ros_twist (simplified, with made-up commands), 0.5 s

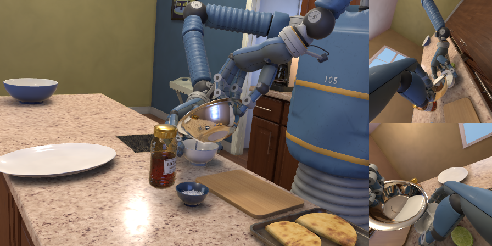R 667 -71 972, 10 82 -56, 99 -12 0, 112, tips 26 -1 198, 42 139 200, 11 135 199, -19 69 90. L 630 64 1128, 41 2 -91, -29 95 -11, 0, tips 27 -60 197, 37 -84 200, 7 -85 200, -21 -97 194. Camera 1380 940 1352, -53 -81 -24, -84 53 7

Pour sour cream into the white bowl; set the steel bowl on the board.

right_twist: {linear: {x: 0.000, y: 0.000, z: 0.000}, angular: {x: 0.00, y: 0.00, z: 0.00}}
right_gripper: {position: 0.097}
right_thumb: {thumb_x: 0.000, thumb_y: 0.000, thumb_z: 0.000}
right_index: {index_x: 0.000, index_y: 0.000, index_z: 0.000}
right_middle: {middle_x: 0.000, middle_y: 0.000, middle_z: 0.000}
right_ring: {ring_x: 0.000, ring_y: 0.000, ring_z: 0.000}
left_twist: {linear: {x: 0.000, y: 0.000, z: 0.000}, angular: {x: 0.00, y: 0.00, z: 0.00}}
left_gripper: {position: 0.000}
left_thumb: {thumb_x: 0.000, thumb_y: 0.000, thumb_z: 0.000}
left_index: {index_x: 0.000, index_y: 0.000, index_z: 0.000}
left_middle: {middle_x: 0.000, middle_y: 0.000, middle_z: 0.000}
left_ring: {ring_x: 0.000, ring_y: 0.000, ring_z: 0.000}
